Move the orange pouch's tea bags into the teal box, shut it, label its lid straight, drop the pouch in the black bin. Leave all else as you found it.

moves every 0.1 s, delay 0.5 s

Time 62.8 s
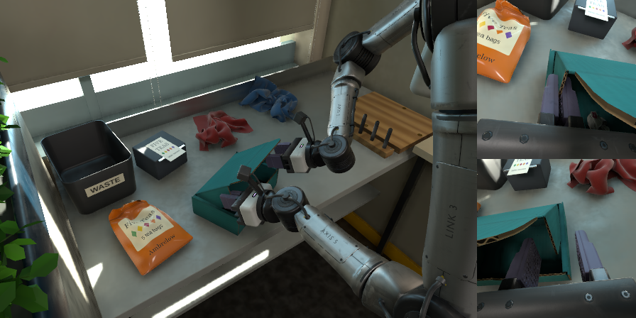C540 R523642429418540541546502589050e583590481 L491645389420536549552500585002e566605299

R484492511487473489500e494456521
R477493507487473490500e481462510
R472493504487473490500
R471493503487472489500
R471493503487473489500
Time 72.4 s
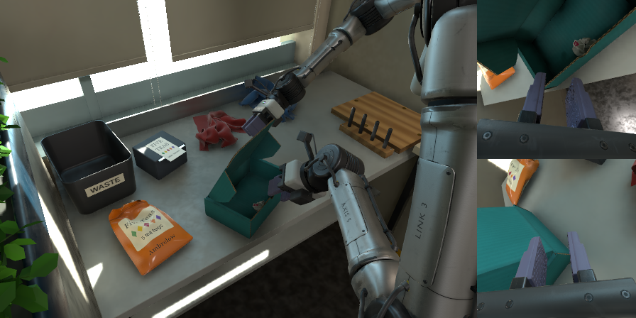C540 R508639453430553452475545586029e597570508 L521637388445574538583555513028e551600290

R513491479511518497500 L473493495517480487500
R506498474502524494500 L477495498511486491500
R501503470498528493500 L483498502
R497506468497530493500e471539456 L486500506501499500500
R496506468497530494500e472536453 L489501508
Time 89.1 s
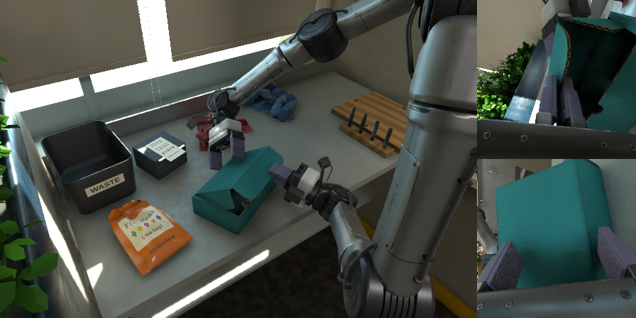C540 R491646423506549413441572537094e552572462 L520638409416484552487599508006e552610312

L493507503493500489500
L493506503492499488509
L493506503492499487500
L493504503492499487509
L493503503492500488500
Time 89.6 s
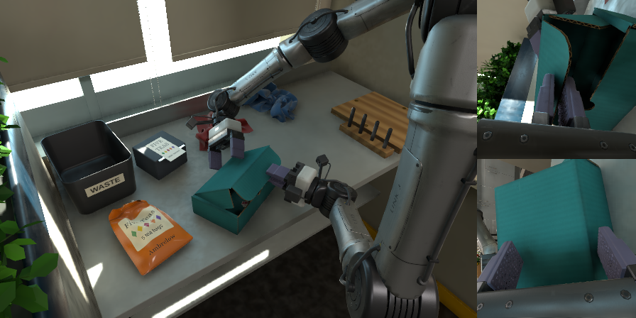C540 R491646423505549413441572537094e552572461 L519641410415498552498600501011e552610311

L494502503493500488509
L494502502493500488500
L495501502493499489500
L495501502494499491500
L496502502495499493509
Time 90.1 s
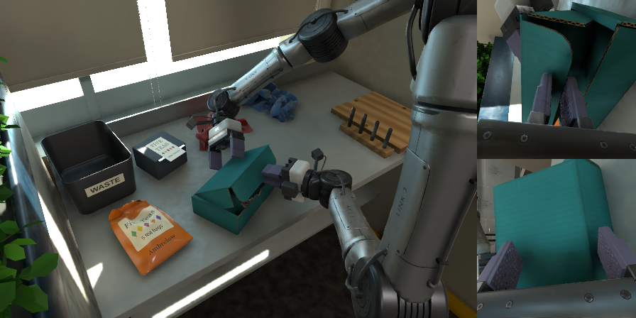C540 R491646423506549413441572537094e552572461 L517643411417521551518598489015e554609310

L496502501496500494500
L497501501497500495500
hold
L498501501500499499497
L498501501500500500496
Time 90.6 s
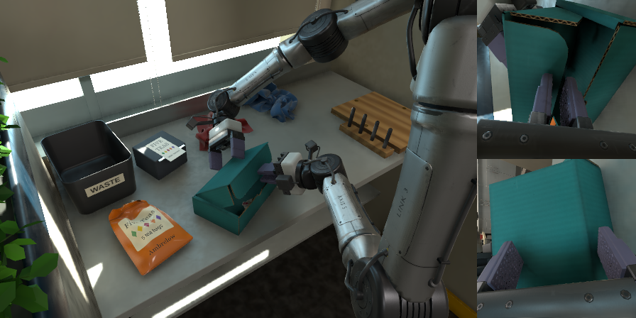C540 R491645423506549413441572536094e552572461 L515644412422541548535591478014e554609310

hold
L499501500499500500497
hold
L499501500500500500497
hold
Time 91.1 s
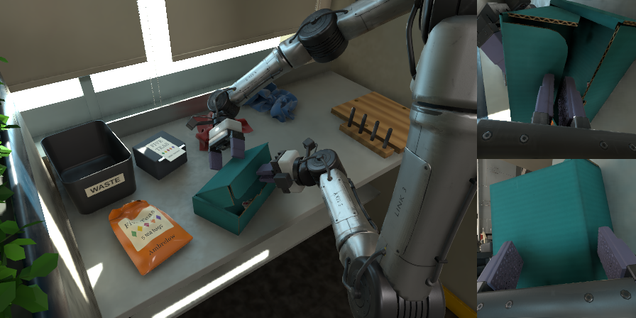C540 R491645423506549413441572536094e552572461 L514644412425547546540588476009e553609310

hold
R500500500500500500500 L500500500500500500500
hold
hold
hold
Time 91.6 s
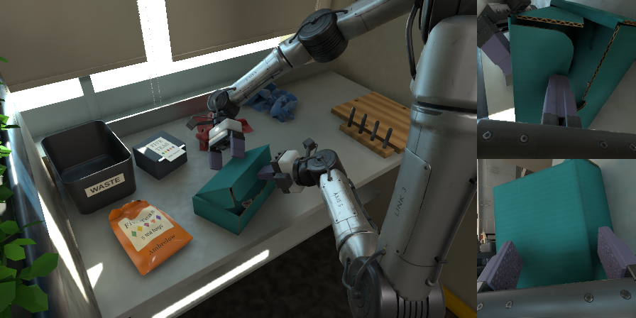C540 R491645423506549413441572536094e552572461 L514644412425546547539589476000e553609310

hold
R502502498503500505500 L499505500499500499500
R503503498507500511500 L499510499
R505504498509500514500 L500514499499499499500
R505504498509500515500 L502515498
R505505498509500515500 L503515497
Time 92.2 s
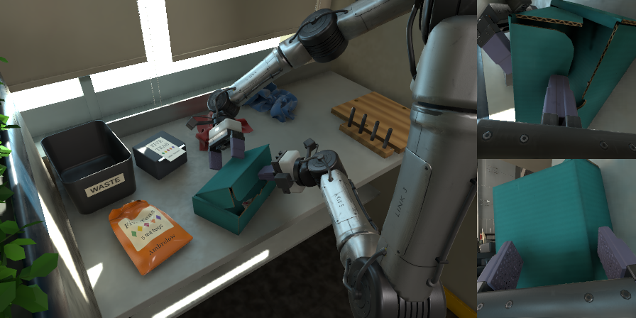C540 R491645423506549413441572536094e552572461 L515644412424546547539589476000e554609310

R504506499509500515500 L503513497500500500510
R504506498509500515500 L505506496
R504506498510500515500 L508500494
R503507499510500515500 L514492490
R502506499510500515500 L521488487499500500524
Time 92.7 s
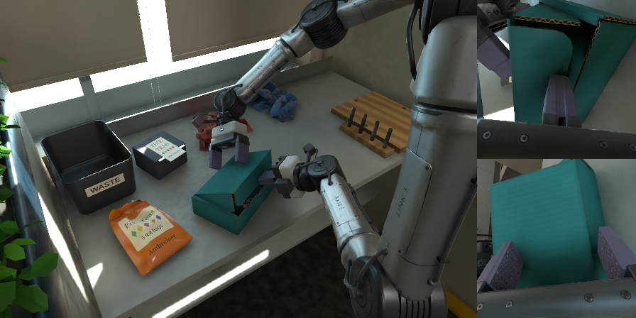C540 R492647422496558419429556544094e555567474 L515649412425547546540588476000e555610311

R503507499510500515500 L522487486
R502506499509500514500 L519488488
R501504500505500509500 L511493493
R500501500502500504500
R500501501
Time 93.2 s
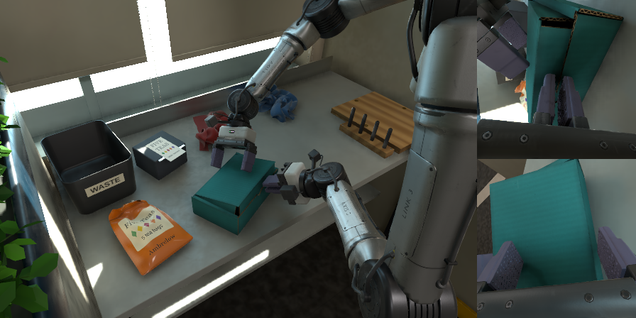C540 R494649421479567429418528550094e557563482 L520651409425547546540588476010e557609308

hold
R501500502500500500460 L500496500
R506490511501500500460 L500479500e496499496
R511479520502500500460 L498462501501501500500
R514473526504500500500 L487459506501502500500
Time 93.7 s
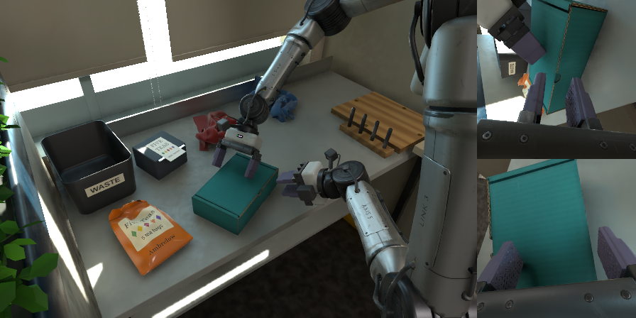C540 R495651420466570437415506552094e559563484 L527646404425547546540588475028e562607303

R518474526506500499460 L475467511500502501500
R520475525508500498460 L463477515500502501500
R518477524508499498460 L457483518501503501500
R511485515505499499464 L453486519501503501500
R504495505502500499500 L453489518501503501500e460498515
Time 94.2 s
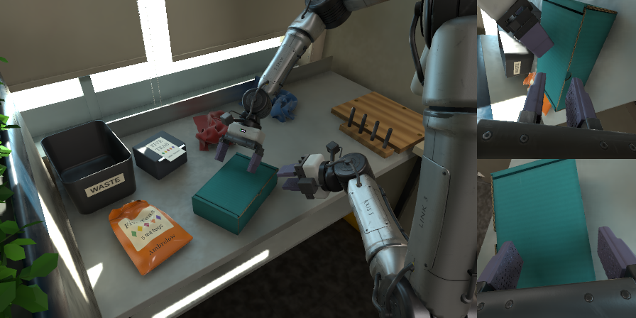C540 R497647425466571438415505552091e559557489 L527638404425547547540588475028e561607302

L454495518501503501500
L454502517500503501500
L456511518500502501500
L457519517501502501500
L458523517501502500500
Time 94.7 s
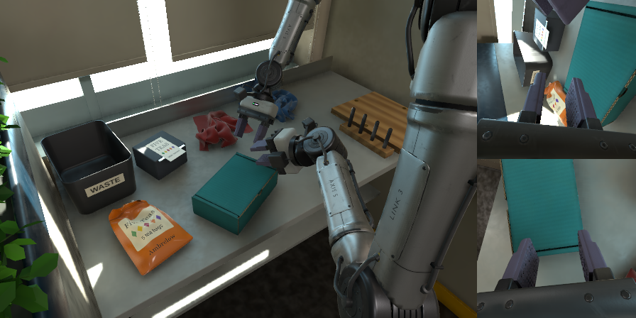C540 R506635437467578447415500552046e558535497 L508626412427546550538589474028e547608307

R500500500 L457524517501503500500
L458524517
L460523515500502501500
L476515510
L492506503
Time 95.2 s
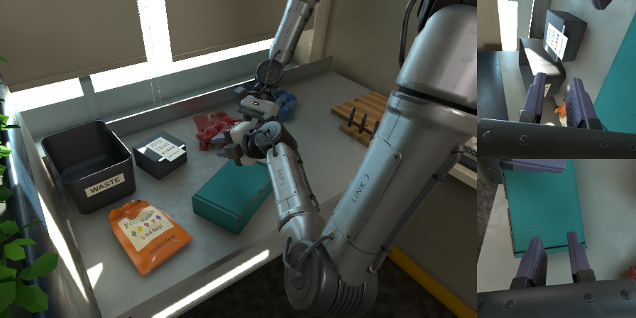C540 R506635437468578447415500553028e557535497 L484629421428544554535590474028e530606315

hold
hold
L500500500
hold
L496505504500500500504
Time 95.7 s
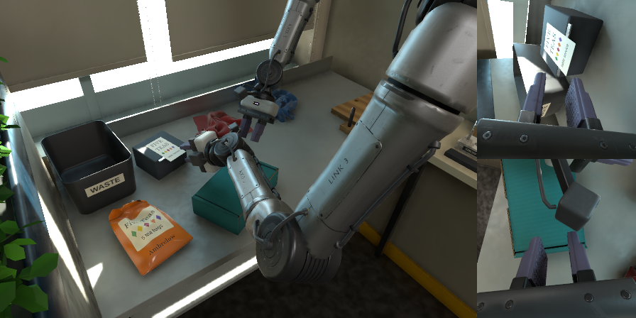C540 R506635437468578447415500553028e557535497 L464639429430542557533591473028e521605326

L488513511
L482517517
L481516518
L484514515
L486511512
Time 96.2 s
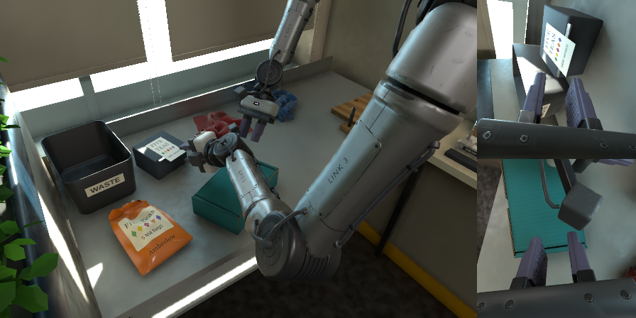C540 R506635437468578447415500553028e557535497 L464640429430542557533591473028e521605326

L490507508
L495503504
hold
hold
L500500500500500500468
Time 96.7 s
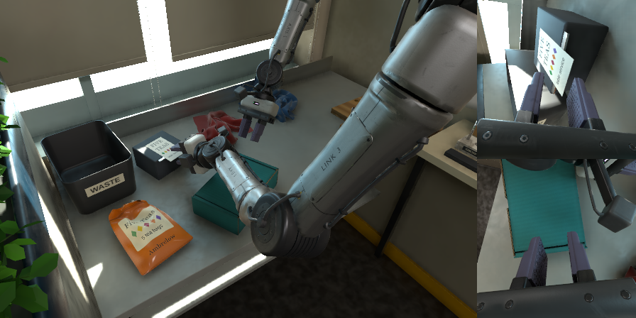C540 R506635437468578447415500553028e557535497 L456647436430542557533591473032e520605338

hold
hold
hold
hold
hold
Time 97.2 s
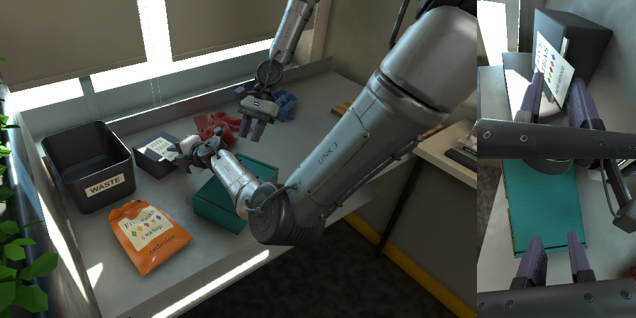C540 R506635437468578447415500553028e557535497 L453649438430542557533591473032e519604342

hold
hold
hold
hold
L504491497
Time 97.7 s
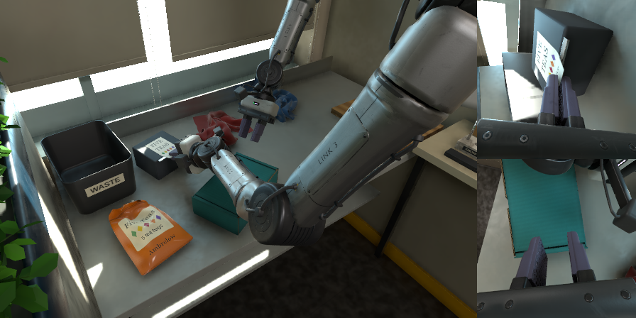C540 R506635437468578447415500553028e557535497 L453649439430542557533591473002e519604342

L507478494
L511466490
L513461488e488493474
L518459487
L523463484
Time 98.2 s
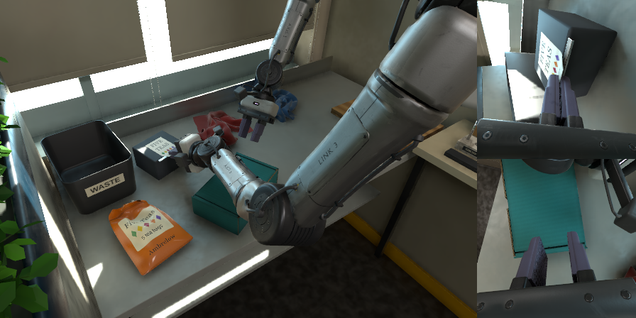C540 R506635437468578447415500553028e557535497 L453648439429541557532591474000e519604342

L531476481501498501500
L536489479501496502500
L542501477502496502500
L545506476502496502500
L546509475502495503500e539509478
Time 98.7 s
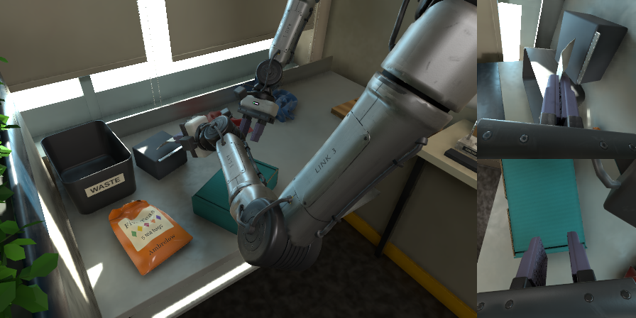C540 R506635437468578447415500553028e557535497 L460629433430543557533590473000e515602330

L547510476502495503500
L546510476502495502500
L544511477502496502500
L532516482502497504500
L519521490502498504500
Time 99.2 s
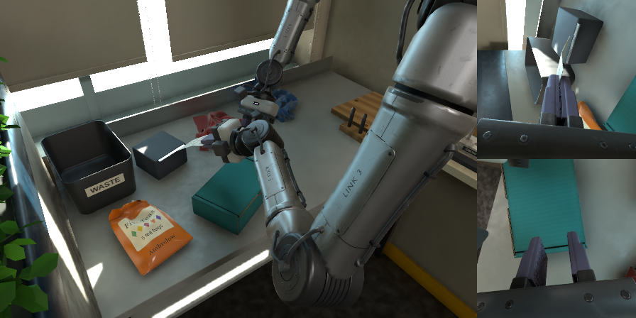C540 R506635437468578447415501553028e557535497 L481626421425539554532592477000e527605317

L508515497502499503500
L503506499
hold
hold
R496501493 L501507500
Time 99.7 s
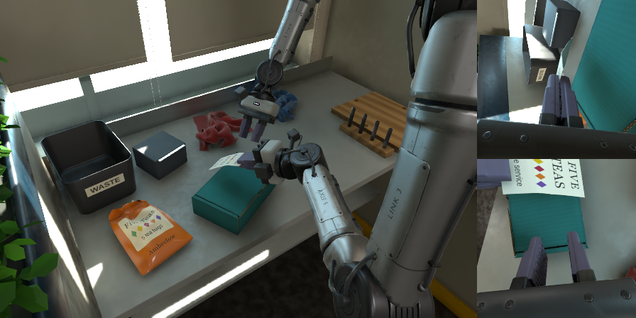C540 R506635437468578447415501553028e557535497 L502633410420533549528594482000e547608307

R492502486 L502514499499500499500
R490503482 L504516496498500497500
R491503483 L506516495498500496500e500500499
R491502483 L507516496497500495500
R491502483 L506516497497500495500
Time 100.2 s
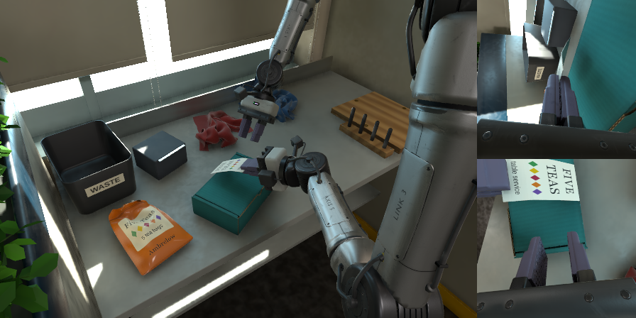C540 R506635437468578447415500553028e557535497 L503636410419531549527595484000e550608307

R491503483 L505517497497500496500
R491505483 L504517497498500496500
R490508482 L503510498
R489512482 L501503499499500499500
R489516481
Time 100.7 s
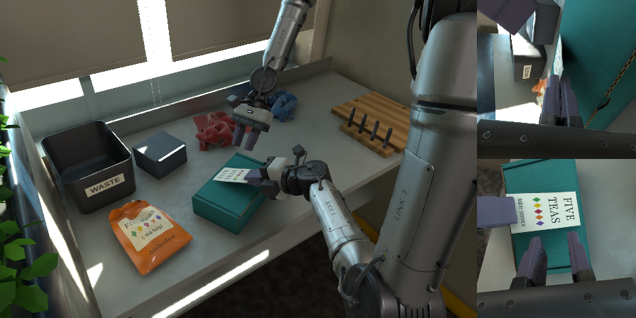C540 R501636428468578447415501553028e552536490 L506644408421538548532593480000e551608307

R490519482
R491519485
R494518490
R497515495
R499513499
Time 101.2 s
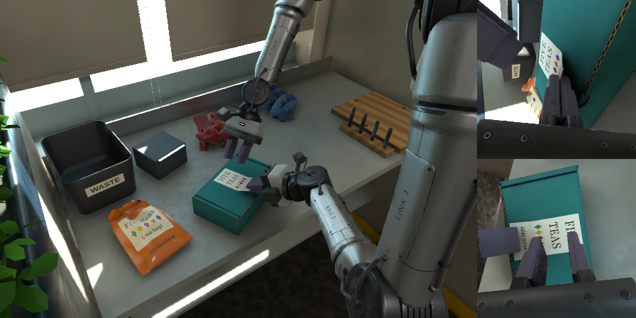C540 R496641418468578447415501552028e547540481 L507650407423543547536590478000e552608307

R500507500
R500504500 L500499501
hold
hold
L500499501501500500514
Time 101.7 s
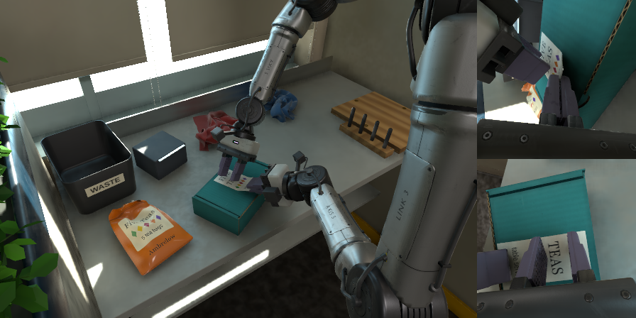C540 R492650413468578447415501553028e546550473 L507650407423543547536590478000e552608307

hold
hold
hold
hold
hold
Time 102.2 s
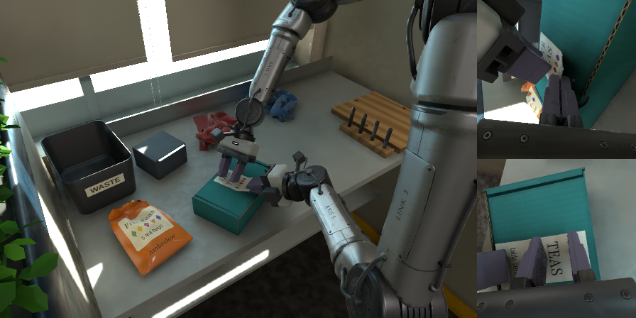C540 R492650413468578447415501553028e546551472 L507650407423543547537590478000e552608307

hold
L506498496
L513493491
L517486486
L516480484499500500521
